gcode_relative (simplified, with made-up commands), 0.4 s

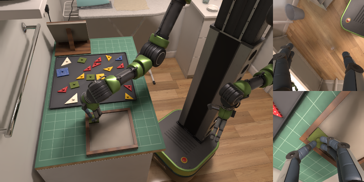R 649 -202 42, 0 0 -100, -34 94 0, 9, tips 0 -14 146, 12 12 147, -12 12 147. L 213 240 21, 36 24 -90, -89 -20 -41, 126, tips 0 75 145, 12 -74 147, -12 -74 147. Base. Camera 895 369 870, -47 -50 -73, -76 64 5

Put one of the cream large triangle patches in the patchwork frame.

T1 G91 G1 X-2.6 Y-1.9 Z15.8 A0.0 B0.0 C0.0 S9.8
